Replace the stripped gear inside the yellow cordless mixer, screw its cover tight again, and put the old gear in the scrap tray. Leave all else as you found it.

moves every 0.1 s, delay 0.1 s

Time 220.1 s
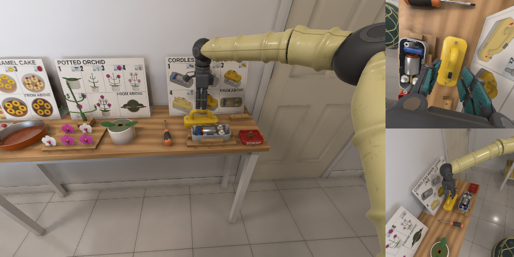C537 R513596428501600499498501600048e588522337

hold
hold
R500506500
R501513501
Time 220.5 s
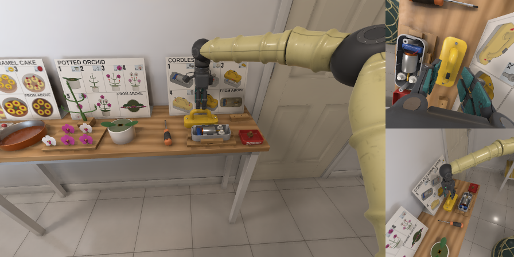C537 R513597429501600500497500600048e588522337

R500518501
R500519500
R500517499
R500515499e504509503
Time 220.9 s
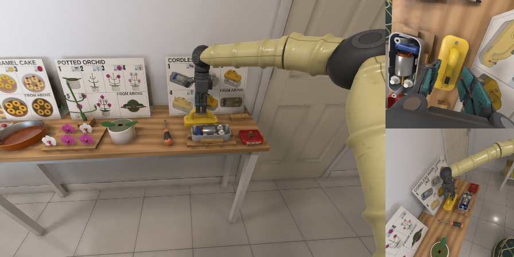C538 R513604429501600500497500600048e589525338

R500511500e503508503
R500507500
hold
R499500500
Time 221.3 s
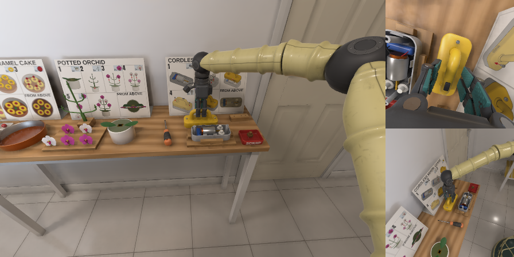C538 R513609429501600500497500600048e589527339

R500500500500499500460
R500500500500499500460
R500499500500500500460
R500499500500500500477
